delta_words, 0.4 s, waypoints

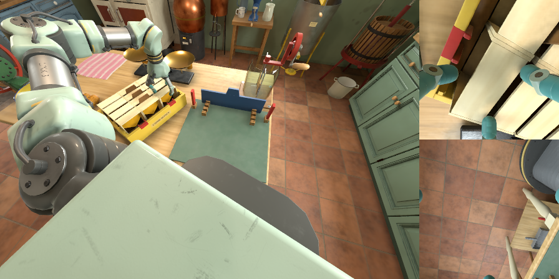R 531 263 -88, 0 100 0, -85 0 53, 142, tips 0 -82 147, 71 41 147, -71 41 147. L -229 471 576, -7 100 6, -93 -5 -37, 74, tips 0 45 147, 39 -23 147, -39 -22 146. Base. Head 32 59. Camera 1401, 0 86 51, 100 0 0

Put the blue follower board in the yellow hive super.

R right 0 tipaway 0t500500500m500500500 L right 16 up 19 away 1 cw 3 open 1i500500500m501500500 B500500500 E500500
